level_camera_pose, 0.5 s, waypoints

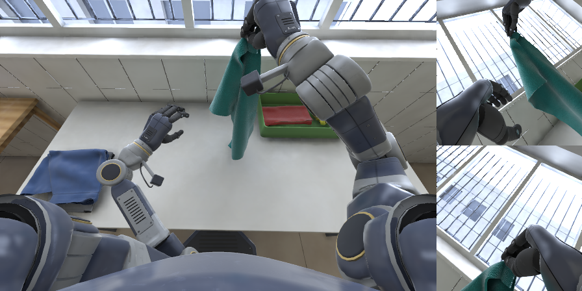R 64 173 404, -28 56 78, -19 -83 52, 0, tips 12 46 122, 21 48 125, 2 51 127, -13 47 121, -27 49 109. L -120 415 343, 46 56 69, -32 83 -46, 49, tips 16 -16 124, 21 -79 125, 4 -81 125, -13 -84 122, -27 -86 109. Base. Head 0 58. Camera 1485, 0 85 53, 100 0 0
R516543351472556578481417552000t500500500i500500500m500500500r500500500l500500500 L470604336546556569468583454049t500500500i500500500m500500500r500500500l500500500 B500500500 E500500

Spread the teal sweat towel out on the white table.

Rt507525487i498483491m503490493 L483602334544532584484595472057t499506500i500497500m500498500
